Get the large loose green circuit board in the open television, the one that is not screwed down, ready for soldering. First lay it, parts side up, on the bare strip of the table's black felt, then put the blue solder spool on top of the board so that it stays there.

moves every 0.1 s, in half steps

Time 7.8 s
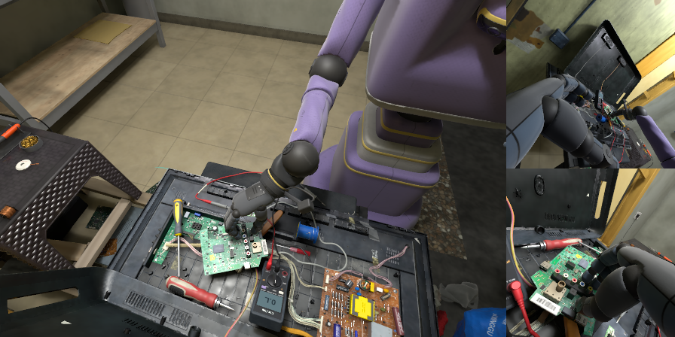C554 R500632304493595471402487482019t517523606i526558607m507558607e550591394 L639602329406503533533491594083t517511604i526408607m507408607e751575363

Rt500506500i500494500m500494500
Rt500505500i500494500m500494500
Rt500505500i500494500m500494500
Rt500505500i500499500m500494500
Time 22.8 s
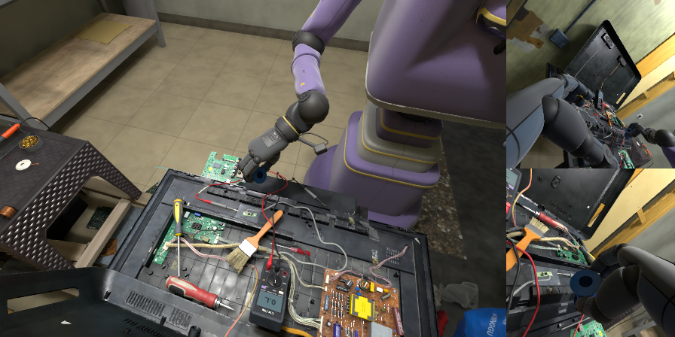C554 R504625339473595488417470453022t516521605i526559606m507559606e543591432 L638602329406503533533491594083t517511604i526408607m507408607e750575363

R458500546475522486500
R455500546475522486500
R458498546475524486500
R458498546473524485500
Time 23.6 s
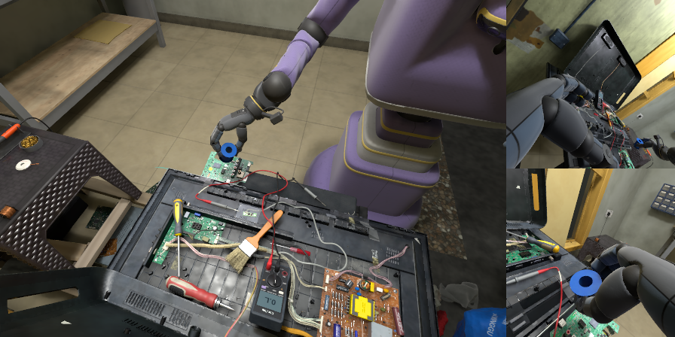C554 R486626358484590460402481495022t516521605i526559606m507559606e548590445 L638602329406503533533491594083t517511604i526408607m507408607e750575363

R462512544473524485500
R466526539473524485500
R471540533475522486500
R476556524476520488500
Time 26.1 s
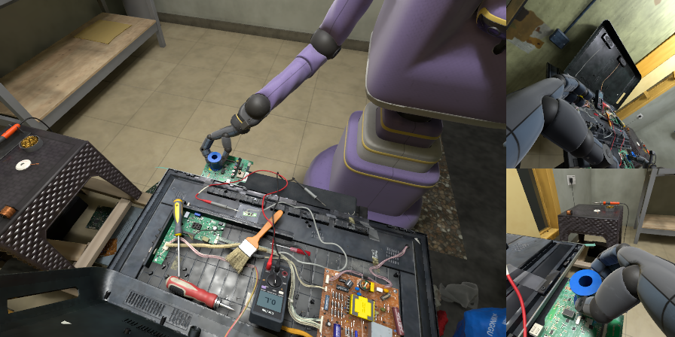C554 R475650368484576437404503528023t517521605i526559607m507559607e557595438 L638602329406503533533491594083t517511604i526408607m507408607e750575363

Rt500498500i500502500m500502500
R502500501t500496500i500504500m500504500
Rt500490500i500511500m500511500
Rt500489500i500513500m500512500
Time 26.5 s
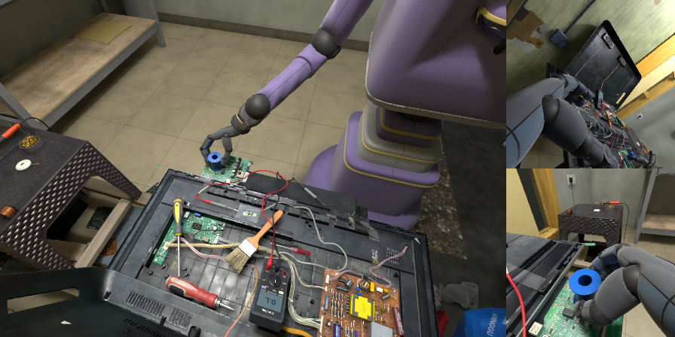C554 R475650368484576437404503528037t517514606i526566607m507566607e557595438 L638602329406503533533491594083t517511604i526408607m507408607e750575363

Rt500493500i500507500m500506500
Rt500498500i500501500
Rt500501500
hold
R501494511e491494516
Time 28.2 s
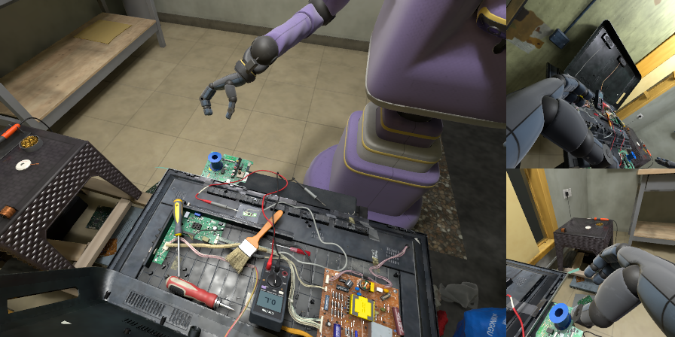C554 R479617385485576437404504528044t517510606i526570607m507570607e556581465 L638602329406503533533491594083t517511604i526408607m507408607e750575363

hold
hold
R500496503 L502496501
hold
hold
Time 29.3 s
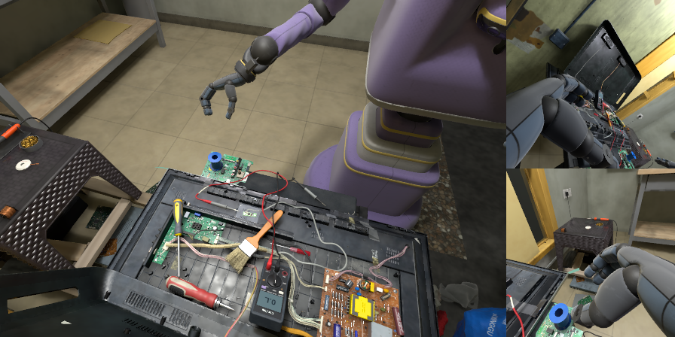C554 R479617385485576437404504528044t517510606i526570607m507570607e556582465 L638602329406503533533491594083t517511604i526408607m507408607e750575363

done
